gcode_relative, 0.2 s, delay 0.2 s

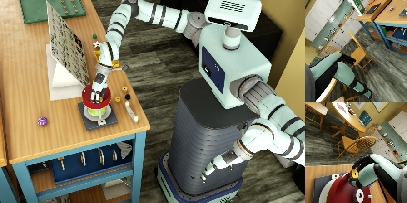R 584 -73 154, -1 -1 -100, 77 63 -2, 22, tips 13 24 103, 21 58 105, 4 59 105. L 356 448 249, 0 0 -100, -100 0 0, 81, tips 13 10 103, 18 -89 104, 3 -90 105. Base. Camera 841 876 1188, -32 -61 -73, -92 39 8

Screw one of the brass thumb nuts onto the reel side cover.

T1 G91 G1 X1.2 Y0.8 Z0.4 A0.4 B0.1 C22.2 S18.5
T1 M100 (index) -1.0 -3.6 1.0
T1 M100 (middle) 0.9 -2.5 1.2
